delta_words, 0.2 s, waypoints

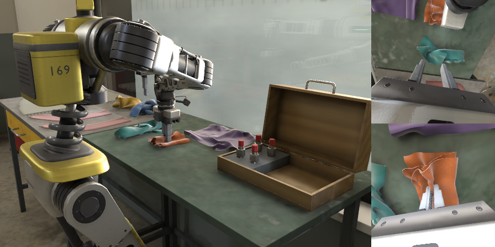R -76 430 1275, 0 100 1, 62 1 -78, 7. L -141 275 1406, 0 100 0, -83 0 -56, 40. Base. Camera 1207, 0 28 96, 100 1 0

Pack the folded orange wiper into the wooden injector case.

R right 1 down 4 near 1 tipaway 0 close 1 L right 0 B500500500
